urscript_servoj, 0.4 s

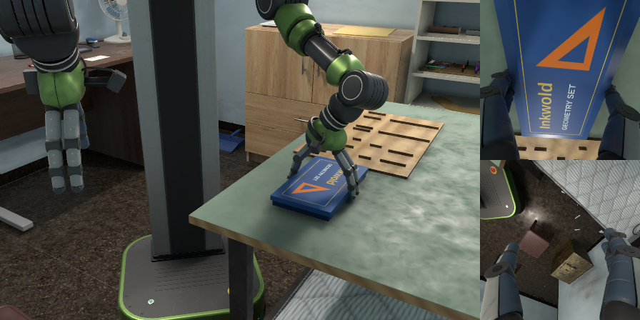R joints -4 55 20 3 -114 4, 656 -177 979, 0 0 -100, 100 0 0, 126, tips 0 -75 146, 12 74 147, -12 74 147. L joints 18 11 59 20 -104 29, 432 294 778, 1 -1 -100, -67 -74 -1, 126, tips 0 77 144, 12 -73 146, -12 -73 146. Torso joints 774. Base. Camera 1288 -44 1247, -90 16 -41, 18 98 -1
servoj([-0.0678, 0.9536, 0.3472, 0.0477, -1.9983, 0.0718]) # right
rq_move(0) # right
set_thumb([0.000, -0.075, 0.146]) # right
set_index([0.012, 0.074, 0.147]) # right
set_middle([-0.012, 0.074, 0.147]) # right
servoj([0.3110, 0.1857, 1.0337, 0.3462, -1.8220, 0.4982]) # left
rq_move(0) # left
set_thumb([0.000, 0.077, 0.144]) # left
set_index([0.012, -0.073, 0.146]) # left
set_middle([-0.012, -0.073, 0.146]) # left
set_torso([0.774])
set_base([0.000, 0.000, 0.0000])

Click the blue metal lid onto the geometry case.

servoj([-0.0677, 0.9410, 0.3762, 0.0480, -2.0137, 0.0725]) # right
servoj([0.3080, 0.1546, 1.1185, 0.3500, -1.8639, 0.5215]) # left
rq_move(22) # left
set_thumb([0.000, 0.044, 0.151]) # left
set_index([0.012, -0.048, 0.152]) # left
set_middle([-0.012, -0.047, 0.152]) # left
set_base([0.000, 0.000, -0.0001])
